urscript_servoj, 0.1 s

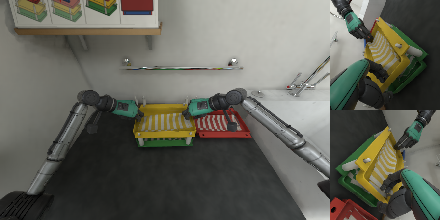R joints 47 47 -38 106 75 -64 -61, 546 -135 106, 43 1 -90, 2 100 1, 27, tips 15 26 124, 24 67 125, 7 68 125, -10 40 66, -21 39 59. L joints 32 28 -12 107 61 -84 -69, 539 155 102, 42 1 -91, -3 100 -1, 26, tips 15 -26 124, 24 -66 125, 6 -68 125, -10 -40 66, -21 -39 59. Torso joints 199. Base. Head 0 33. Camera 168 0 511, 73 0 -69, 0 -100 0
servoj([0.8200, 0.8127, -0.6556, 1.8466, 1.3154, -1.1135, -1.0582]) # right
rq_move(184) # right
set_thumb([0.015, 0.026, 0.124]) # right
set_index([0.024, 0.067, 0.125]) # right
set_middle([0.007, 0.068, 0.125]) # right
set_ring([-0.010, 0.040, 0.066]) # right
set_little([-0.021, 0.039, 0.059]) # right
servoj([0.5646, 0.4827, -0.2165, 1.8696, 1.0573, -1.4605, -1.2110]) # left
rq_move(187) # left
set_thumb([0.015, -0.026, 0.124]) # left
set_index([0.024, -0.066, 0.125]) # left
set_middle([0.006, -0.068, 0.125]) # left
set_ring([-0.010, -0.040, 0.066]) # left
set_little([-0.021, -0.039, 0.059]) # left
set_torso([0.199])
set_base([0.000, 0.000, 0.0000])
set_head([0.0013, 0.5743])

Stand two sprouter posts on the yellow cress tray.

servoj([0.8358, 0.8155, -0.6485, 1.8578, 1.3232, -1.1335, -1.0428]) # right
rq_move(183) # right
set_thumb([0.015, 0.025, 0.124]) # right
set_index([0.023, 0.068, 0.125]) # right
servoj([0.5875, 0.4838, -0.2166, 1.8788, 1.0627, -1.4823, -1.1904]) # left
rq_move(185) # left
set_index([0.024, -0.068, 0.125]) # left
set_middle([0.006, -0.068, 0.126]) # left
set_little([-0.021, -0.039, 0.060]) # left
